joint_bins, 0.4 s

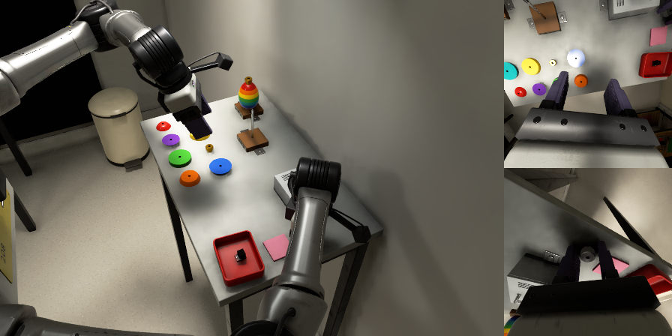R joints 77 30 -78 83 -102 93 -79, 598 -159 18, 0 0 -100, -76 -65 0, 32. L joints 92 37 -77 121 -102 93 63, 477 99 179, 36 -11 -93, -33 -94 -2, 60. Torso joints 324. Base. Camera 299 -545 684, 30 65 -70, 91 -42 -1

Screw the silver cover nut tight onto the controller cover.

128 128 128 128 128 128 128 0 128 128 128 128 128 128 128 163 128 128 128 128
